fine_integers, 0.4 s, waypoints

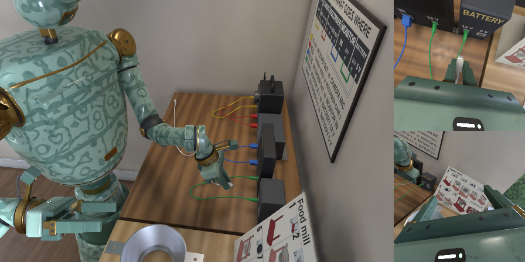R 418 -273 1167, 87 49 -9, 44 -65 62, 110. L 541 88 951, 42 19 -89, 32 -95 -5, 16. Base. Camera 744 -469 1632, -38 69 -62, 89 46 -3
41754,-27295,116725,18678,12563,20410,11000,54133,8825,95140,-29012,-4530,-6876,1582,0,0,0

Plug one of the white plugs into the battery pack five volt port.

41770,-27284,116755,18666,12577,20416,11000,59422,4232,90567,-29189,-4503,-6967,0,3,-2,-1
